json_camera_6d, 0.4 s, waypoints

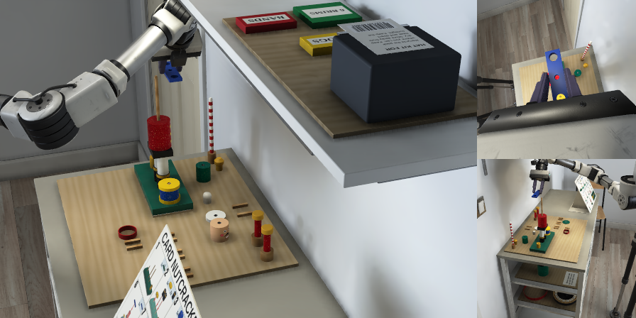R -158 -213 1840, -19 40 90, 95 -15 27, 30. Base. Camera 1044, -1 -88 -48
{"arm": {"position": [-0.158, -0.213, 1.840], "rotation": [-0.240, -0.904, 0.354, 0.952, -0.148, 0.267], "gripper": 0.030}, "base": [0.000, 0.000, 0.000]}

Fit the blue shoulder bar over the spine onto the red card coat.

{"arm": {"position": [-0.192, -0.213, 1.848], "rotation": [-0.241, -0.904, 0.354, 0.952, -0.149, 0.268], "gripper": 0.027}, "base": [0.000, 0.000, 0.000]}
